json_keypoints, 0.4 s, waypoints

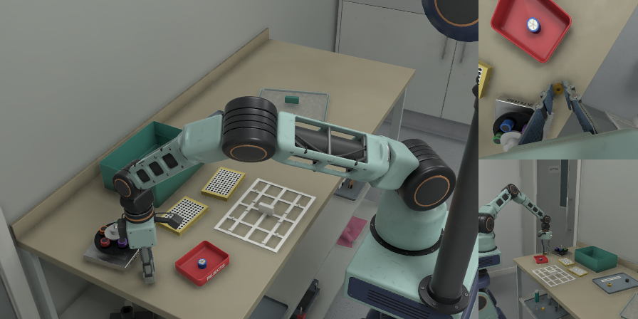R 561 222 24, 1 -1 -100, -64 77 -1, 24. Base. Camera -130 913 1035, 43 -69 -59, -86 -51 -3
{"arm": {"points": [560.3, 222.3, 144.3, 575.1, 204.7, 24.5, 547.0, 238.4, 24.1]}, "base": [0.0, 0.0, 0.000]}

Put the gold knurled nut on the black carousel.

{"arm": {"points": [560.8, 222.2, 149.4, 573.8, 206.9, 29.6, 549.2, 236.0, 29.2]}, "base": [-0.2, 0.0, 0.000]}
